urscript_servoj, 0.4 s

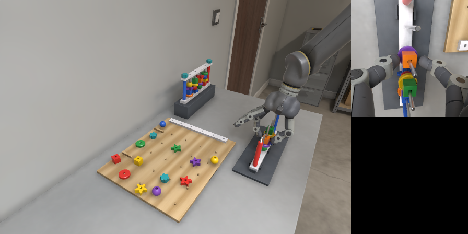R joints 50 31 17 118 -3 34 -43, 484 -237 97, 15 13 -98, 98 -13 14, 32, tips 0 -29 176, 30 112 166, 0 27 178, -30 114 166. Torso joints 778. Base. Camera 469 536 595, 40 -76 -52, -88 -47 1
servoj([0.8731, 0.5378, 0.2917, 2.0595, -0.0482, 0.6008, -0.7495])
rq_move(201)
set_thumb([0.000, -0.029, 0.176])
set_index([0.030, 0.112, 0.166])
set_middle([0.000, 0.027, 0.178])
set_ring([-0.030, 0.114, 0.166])
set_torso([0.778])
set_base([0.000, 0.000, 0.0000])

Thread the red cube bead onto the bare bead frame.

servoj([0.8780, 0.4289, 0.3041, 2.0464, -0.0659, 0.7367, -0.7699])
rq_move(200)
set_index([0.030, 0.124, 0.158])
set_middle([0.000, 0.026, 0.178])
set_ring([-0.030, 0.124, 0.157])
set_base([0.000, 0.000, 0.0001])
